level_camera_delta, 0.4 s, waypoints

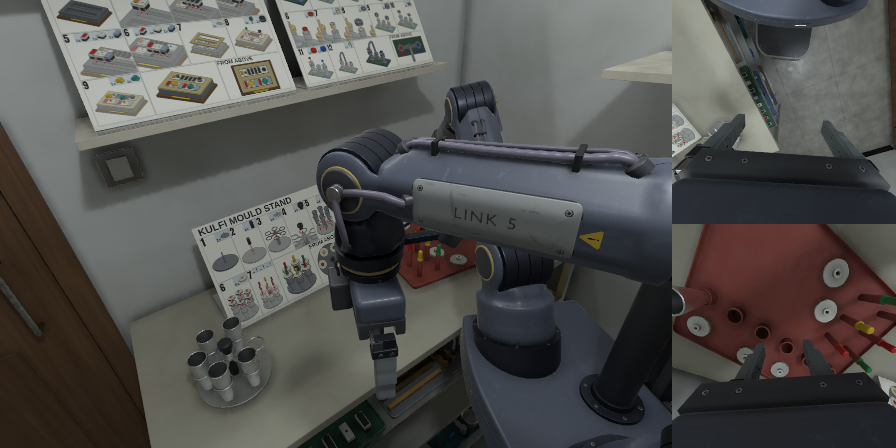R 299 591 1062, -1 100 0, -46 0 -89, 54. L 16 351 297, 0 100 0, 11 0 -99, 110. Base. Camera 727, -4 51 86, 100 9 0

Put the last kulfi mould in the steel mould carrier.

R631503598500500499500 L501500500500500500500 B500500500
